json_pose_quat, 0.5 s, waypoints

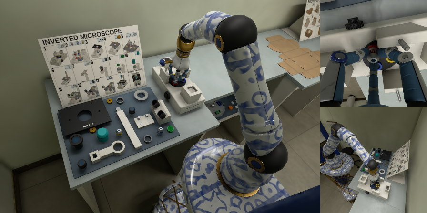R 564 -27 98, 0 0 -100, 79 -62 0, 18, tips 0 -18 145, 15 8 145, -15 8 145. Base. Camera 14 436 754, 50 -37 -78, -44 -89 14
{"arm": {"position": [0.564, -0.027, 0.098], "rotation": [0.001, -0.900, -0.437, 0.001], "gripper": 0.018, "thumb": [0.000, -0.018, 0.145], "index": [0.015, 0.008, 0.145], "middle": [-0.015, 0.008, 0.145]}, "base": [0.000, 0.000, 0.000]}

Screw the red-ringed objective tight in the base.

{"arm": {"position": [0.564, -0.028, 0.099], "rotation": [0.002, -0.940, -0.342, 0.001], "gripper": 0.003, "thumb": [0.000, 0.003, 0.134], "index": [-0.011, -0.007, 0.128], "middle": [0.010, -0.006, 0.128]}}
